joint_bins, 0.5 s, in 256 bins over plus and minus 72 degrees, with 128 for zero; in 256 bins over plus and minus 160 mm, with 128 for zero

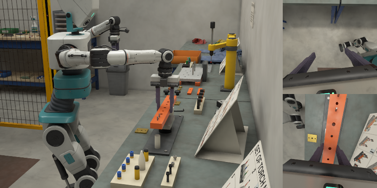R joints 103 56 -105 79 -82 87 -52, 522 -401 124, 0 0 -100, 95 -30 0, 50. L joints 102 91 -73 128 -72 112 32, 284 386 227, 0 0 -100, -14 -99 0, 128. Torso joints 353. Base. Camera 326 -1920 649, 5 96 -28, 100 -6 -1

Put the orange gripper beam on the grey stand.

128 128 126 127 129 127 127 79 128 128 128 128 128 128 128 255 128 128 128 128
